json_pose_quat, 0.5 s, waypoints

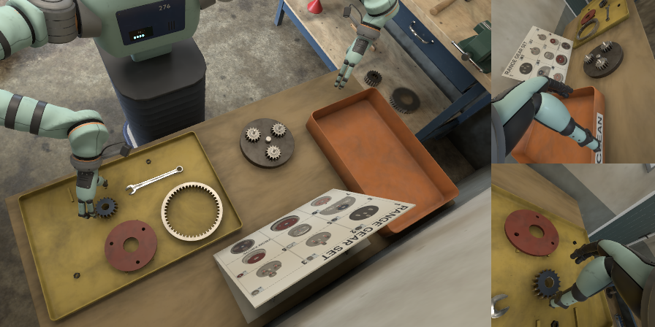R 479 -310 91, 0 0 -100, 76 -64 0, 70, tips 12 -3 105, 20 80 106, 6 81 105. L 438 461 177, 0 0 -100, -64 77 0, 81, tips 13 10 103, 18 -89 104, 3 -90 105. Base. Camera 833 -184 890, -32 29 -90, 47 88 12
{"right": {"position": [0.479, -0.310, 0.091], "rotation": [0.000, 0.907, 0.422, -0.001], "gripper": 0.070, "thumb": [0.012, -0.003, 0.105], "index": [0.020, 0.080, 0.106], "middle": [0.006, 0.081, 0.105]}, "left": {"position": [0.438, 0.461, 0.177], "rotation": [0.001, -0.341, 0.940, -0.002], "gripper": 0.081, "thumb": [0.013, 0.010, 0.103], "index": [0.018, -0.089, 0.104], "middle": [0.003, -0.090, 0.105]}, "base": [0.000, 0.000, 0.000]}

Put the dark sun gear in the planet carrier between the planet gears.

{"right": {"position": [0.479, -0.310, 0.027], "thumb": [0.013, -0.003, 0.105], "index": [0.021, 0.080, 0.105]}, "left": {"position": [0.437, 0.461, 0.177]}}
